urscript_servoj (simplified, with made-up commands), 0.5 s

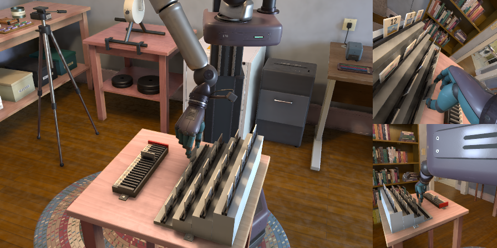R joints 55 78 37 112 24 -46 -55, 482 -139 79, 0 0 -100, 91 -42 0, 29, tips 15 16 124, 15 76 125, 6 44 70, -10 40 62, -21 39 56. Torso joints 877. Base. Camera 1408 -150 720, -86 -1 -51, -2 100 2
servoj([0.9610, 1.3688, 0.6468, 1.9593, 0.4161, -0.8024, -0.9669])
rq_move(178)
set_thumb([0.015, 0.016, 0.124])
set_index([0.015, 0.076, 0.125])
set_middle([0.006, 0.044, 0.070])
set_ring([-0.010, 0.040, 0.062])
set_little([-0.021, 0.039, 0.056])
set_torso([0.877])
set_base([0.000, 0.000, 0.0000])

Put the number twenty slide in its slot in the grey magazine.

servoj([0.8624, 1.3604, 0.7547, 1.5725, 1.1168, -1.0512, -0.9149])
rq_move(217)
set_thumb([0.015, 0.022, 0.124])
set_index([0.015, 0.070, 0.125])
set_middle([0.006, 0.044, 0.066])
set_ring([-0.010, 0.041, 0.059])
set_little([-0.021, 0.040, 0.054])
